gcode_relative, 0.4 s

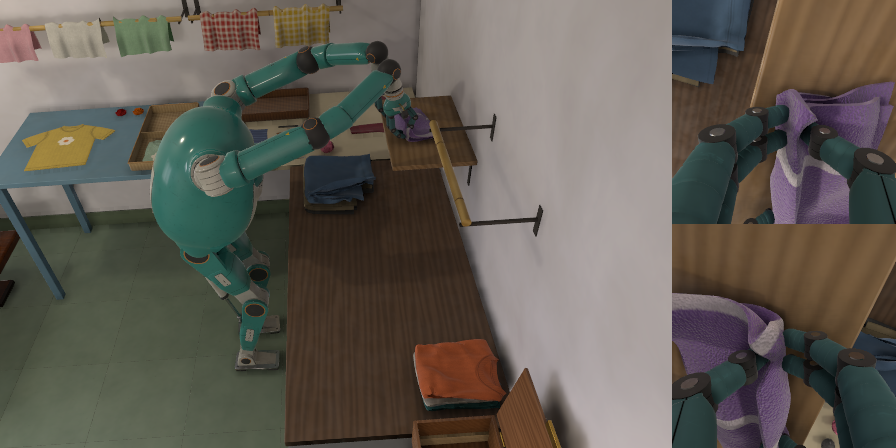R 652 -39 1147, 22 5 -97, -94 -26 -23, 7, tips 0 -19 145, 12 6 147, -12 5 145. L 625 88 1149, 21 5 -98, 95 25 21, 4, tips 0 18 146, 12 -3 147, -12 -3 146. Base. Camera 376 -1605 2170, 2 74 -67, 100 -6 -5

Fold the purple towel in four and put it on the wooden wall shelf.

T1 G91 G1 X2.2 Y0.1 Z24.0 A0.8 B-5.7 C-0.9 S0.0
T2 G91 G1 X3.2 Y0.7 Z23.2 A1.0 B-5.7 C-0.7 S0.0
